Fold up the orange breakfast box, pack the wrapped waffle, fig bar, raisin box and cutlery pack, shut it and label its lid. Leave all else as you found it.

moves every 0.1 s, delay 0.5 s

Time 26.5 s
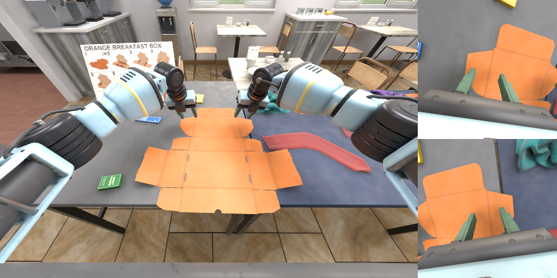C548 R531601373481594526598518505048e583547293 L474599373519594528598481495047e421557294 E500548

R492521500 L508520500
R499520500501500499500 L501520500500500501500
R502517500501500498500 L498517500500500502500
R502513500500501498500 L498513499500499502500
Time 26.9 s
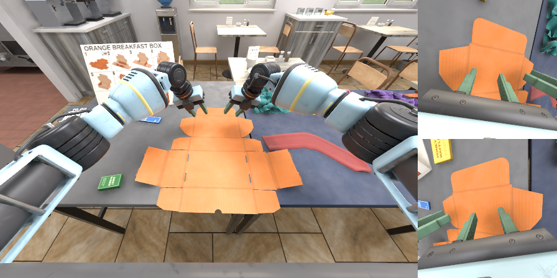C548 R518599373462589525593536511048e580550293 L487597373538589526593464489047e425559294 E500548

R501510500 L498510500
R500506500 L499506500
hold
hold
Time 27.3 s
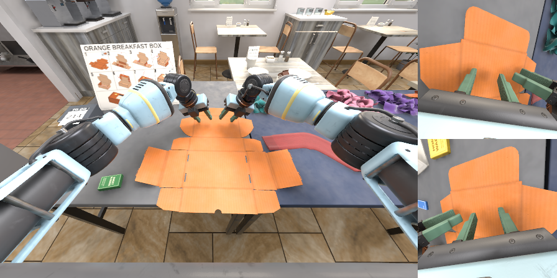C548 R515607373461588525592538511048e578555293 L491605373539588526592462489047e428562294 E500548

hold
hold
hold
hold
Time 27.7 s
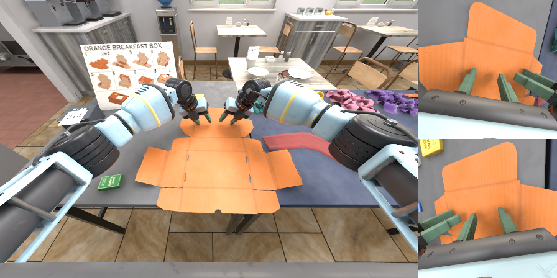C548 R515610373462589525592537510048e577556293 L490608373538589526593464489048e428564293 E500548

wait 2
R513494500500502496503 L491494501500499504503
R526488500500505492512 L479488502500497508513
R536489501500506489500 L468489503500496511500
R541496500499504487500 L461496502500496513500
R545501499499504486500 L455501502500496514500e483490500
R543503499500504487500 L457504501499497513500e484491499
R532508500500503491500 L468507501500498510500
R519512500499502494500 L482512500500498506500
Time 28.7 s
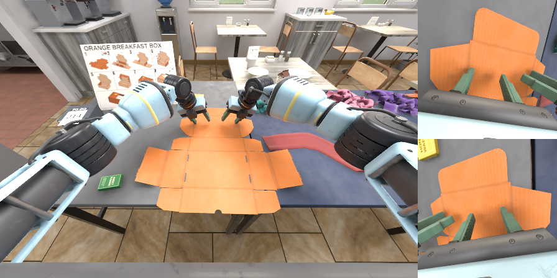C548 R521608373468591527595531507060e580553293 L486606373532591527595469491060e426562293 E500548

R507515500 L493515500
R500515500500500499500 L499516500500500501500
R494511501500499500500 L503511500
R490504501 L506503500
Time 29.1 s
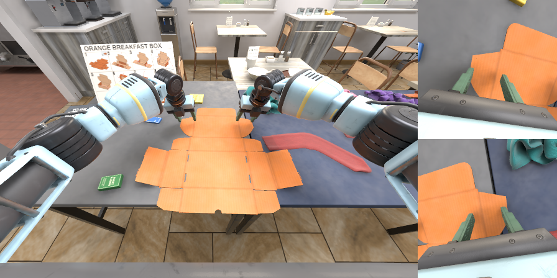C548 R539608373488595528599512501060e586549291 L468606374513595528599487497060e420558294 E500548

R486503502500498501500 L508503500
R484503503 L510503500
R484503503500498501500 L511503500
R486503503 L510502500
